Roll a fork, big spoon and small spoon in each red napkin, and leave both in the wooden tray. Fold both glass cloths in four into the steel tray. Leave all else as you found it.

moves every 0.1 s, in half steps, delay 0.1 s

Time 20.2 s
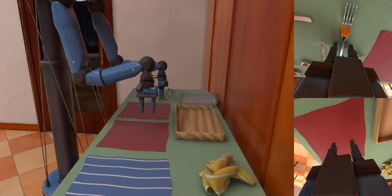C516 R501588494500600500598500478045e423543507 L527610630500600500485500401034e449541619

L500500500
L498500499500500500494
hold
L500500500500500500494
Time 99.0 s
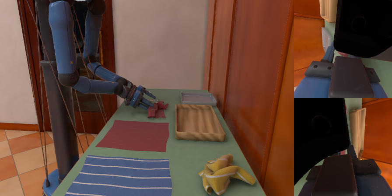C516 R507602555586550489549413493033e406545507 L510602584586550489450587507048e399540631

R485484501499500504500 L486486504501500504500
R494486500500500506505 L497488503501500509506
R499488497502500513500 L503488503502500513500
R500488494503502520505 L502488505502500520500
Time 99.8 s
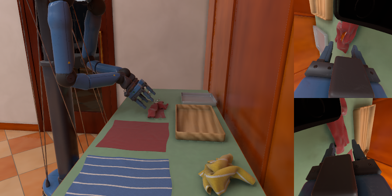C516 R504596554569572491572431490055e404545506 L508596587568572491428569509061e398540629

R500488494505500534500 L504488506505500534500
R499490496505500534505 L504490508503500533500
R499490496504500531500 L502492507504500531500
R499492496503500527505 L501492504505500527509
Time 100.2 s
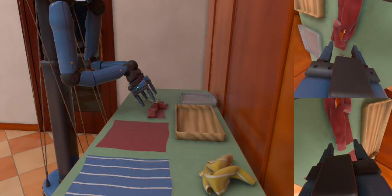C516 R504594553551586494585449489065e408545510 L508594588551586493415551511061e404542624

R499492497503500522500 L501494504503500522500
R499494497501500515500 L501496504501500515500
R501496498499500508500 L501496503501500509500
hold
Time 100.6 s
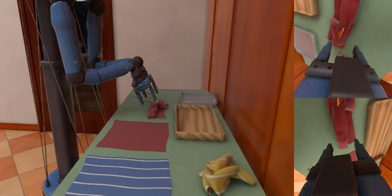C516 R504593552537593495592462488070e414544513 L508593589537593495408537512070e412544620

R498500499
hold
R500500500
hold
hold
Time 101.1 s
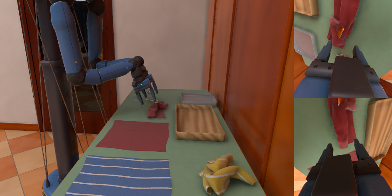C516 R503593552537593495592463488070e414544513 L508593589537593495408537512070e412544620

R503500499502500501500 L502500501499494502500
R506500496501500503496 L506502502497488503496
R508502494501500504500 L510502501494484504500
R510502495501500504500 L513502500494482506500
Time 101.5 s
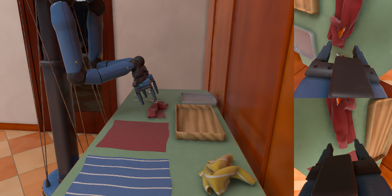C516 R505593551535593496593464488070e415544514 L510593589535593495407535504070e414544619

R511502493500500506500 L515502501494480506500
R513502492500500506496 L514502503494478506495
R515502493502500507500 L516502503493476508500
R513502492502500507500 L518502502493474508500
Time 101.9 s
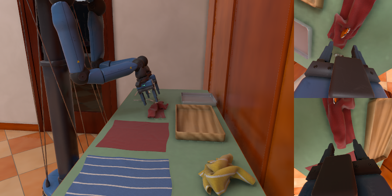C516 R507593550531595496594468488062e418544515 L512593589532595496406531489061e418545618

R514502490502500507500 L519502500492472510500
R516502491501500509496 L518502502492470510496
R516504491499500508500 L518502502493468508500
R518504490499500508500 L520504503493468508500
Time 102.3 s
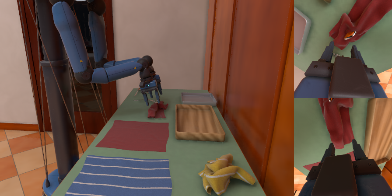C516 R511594548525597497596474488058e422543516 L517594590525597497409523466057e425545615

R518502490501500509500 L520504503494468511500
R518502491502500507496 L521502501494466511495
R516504491501500509500 L521504501495466509500
R516504491501500509500 L520504503495468509500
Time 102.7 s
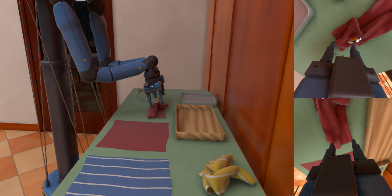C516 R515595546519598498597481488054e428542518 L521595590519598498419514443052e433544613

R517504489501502509500 L518504502495468509500
R516504491501500509496 L518504502495466509495
R516504491502500507500 L518506502497468509500
R513506492502500507500 L518506502499468508500
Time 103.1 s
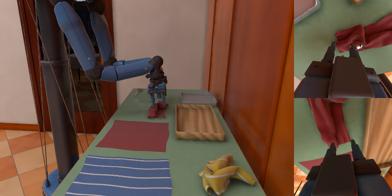C516 R519596543512599499598488487050e436540519 L526597591511599498438506422047e442542611

R513506492500500506500 L516506502499470508500
R512506491500500506496 L515506501497472508496
R511506493502500507500 L512506502498472506500
R510508495502500507500 L512506502500474506500
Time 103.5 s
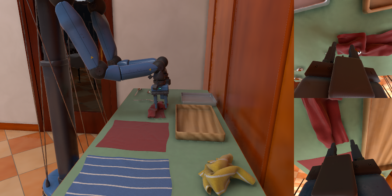C516 R521598541507600499599493487046e440538519 L529598591507600499455502411043e447541610

R508508496501500504500 L510508501501478504500
R506508496501500504496 L508508501499480504495
R505508498501500504500 L504508499499482504500
R503510499 L504510499501484503500
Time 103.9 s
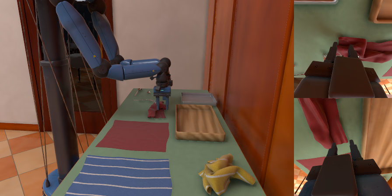C516 R523600541503600500599497487042e444536519 L531600591503600499471500404038e451540609

R500518500499500502500 L503518499501486503500
R498528499 L500526500499488502500
R500536500499500502500 L500536500499488502500
R500540500 L500540500499490502500
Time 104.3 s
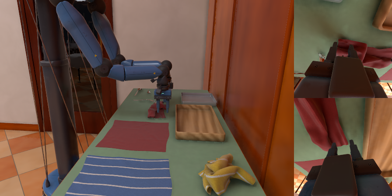C516 R523605540501600500599499487042e446535520 L532605591501600500482500402038e454539609

R500534500 L500534500500494500500
R500524500502500501500 L500524500500496500500
R499512502 L500510500
R497504501500500500500 L500502500500498500500
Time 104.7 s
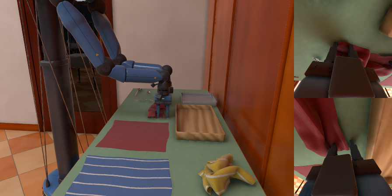C516 R523611541500600500599500487042e448534520 L532611591500600500486500401038e455538608

R498504499500500500495 L500502500500498500495
L500502500500500500500
hold
hold
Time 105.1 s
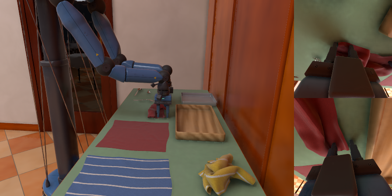C516 R523611540500600500599500487041e448534520 L532611591500600500487500401038e455538609

hold
R502504501500500500497 L500502500500500500497
hold
R502504501501500498497
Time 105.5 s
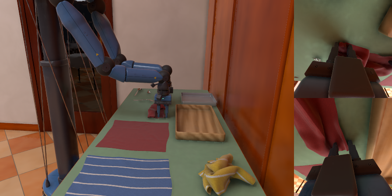C516 R523612541499600500599501487034e449534520 L532611591500600499487500401030e455538609

hold
hold
R500504500500500500495 L500502500502500501495
hold
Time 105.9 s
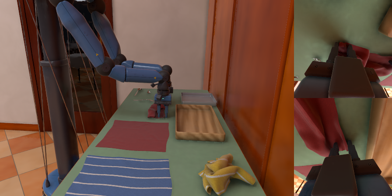C516 R523612541499600500599501487027e449534520 L532611591500600500487500401025e455538608

R502504501501500498497 L502502501500500500497
hold
L499502502
R502504501500500500495 L499502502502500501495
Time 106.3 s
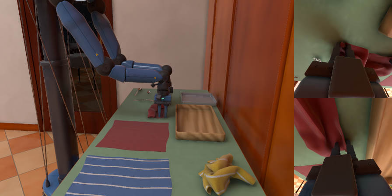C516 R523611541500600500599500487024e448534520 L532611591500600500487500401022e455538608

hold
R503504499501500498497 L502502501500500500497
hold
R500504500
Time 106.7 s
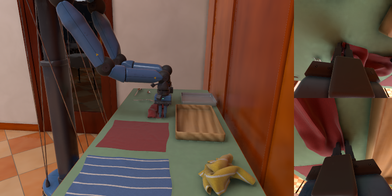C516 R523611541500600500599500487017e448534520 L532611591500600500487500401014e455538608

R500504500498500499495 L500502500500500500495
hold
R502504501500500500497 L502502501502500501497
hold
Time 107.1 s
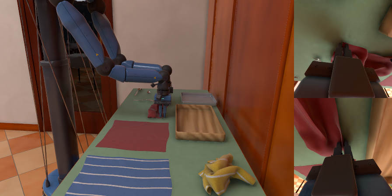C516 R523611541500600500599500487009e448534520 L532611591500600500487500401006e455538609

L500502500500500500503
R503504499501500498497 L500502500500500500497
hold
R500504500500500500497
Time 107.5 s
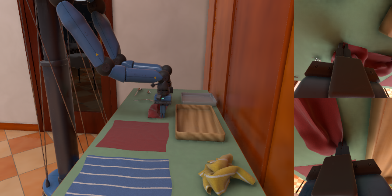C516 R523611541500600500599500486003e448534520 L532611591500600500487500401008e455538608

L502502501500500500497
hold
R500504500500498500505 L500502500499500502497
hold
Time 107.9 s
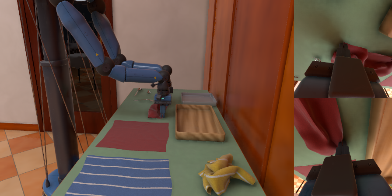C516 R523611541500600500599500487002e448534520 L532611591500600500487500401002e455538609

R501504498500500500500
L500502500500500500505
hold
L500502500500500500505
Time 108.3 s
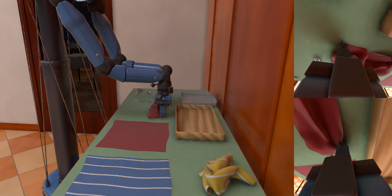C516 R523611541500600500599500487002e448534520 L532611591500600500487500401002e455538609

hold
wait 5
R496490499 L497488501
R492476499 L494472504
R487464500 L491458507
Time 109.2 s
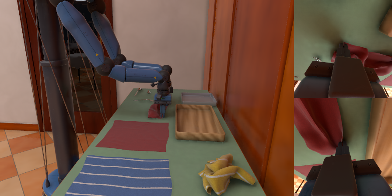C516 R523611540500600500599500487002e448535520 L532611591500600500487500401002e455539609

R484456498 L486452510
R482458498 L482452509
R481462500 L482456509
R479468499 L482462509
